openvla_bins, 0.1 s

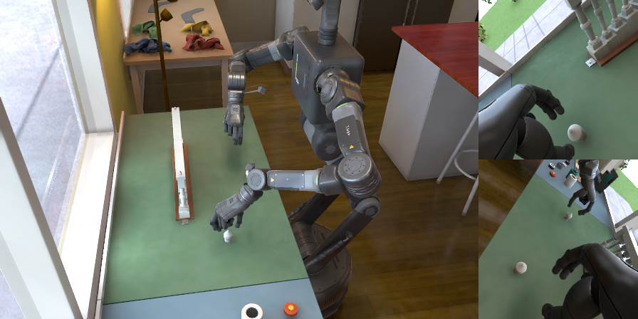R -3 -86 1700, 0 80 60, -7 60 -80, 45, tips 15 16 124, 24 77 125, 6 77 125, -10 40 66, -21 39 59. L -37 219 1423, 0 80 59, 99 -9 12, 45, tips 15 -17 125, 24 -77 125, 7 -77 125, -10 -40 66, -21 -39 60. Base. Camera 1893, 0 -80 -59

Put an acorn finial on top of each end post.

138 143 124 128 121 123 121 128 128 128 128 128 128 128 128 128 128 128 128 128 128 128 128 128 128 128 128 128 121 128 128 128 128 128 128 128 128 128 128 128 128 128 128 128 128 128 128
